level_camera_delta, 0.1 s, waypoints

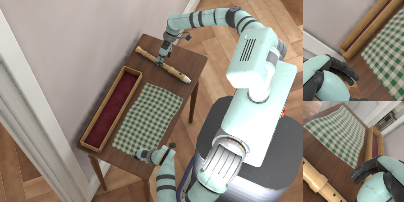R 24 1727 1150, 0 100 -1, -61 -1 -80, 46, tips 12 10 104, 18 68 105, 4 68 105. L -72 1697 633, -2 100 1, 90 3 -44, 35, tips 12 -15 104, 18 -63 106, 4 -63 106. Base. Camera 1797, -2 88 47, 100 2 0

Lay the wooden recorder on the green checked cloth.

R500508500500500500498t500502500i500498500m500498500 L500499499499502500499t500500500i500500500m500501500 B501501500
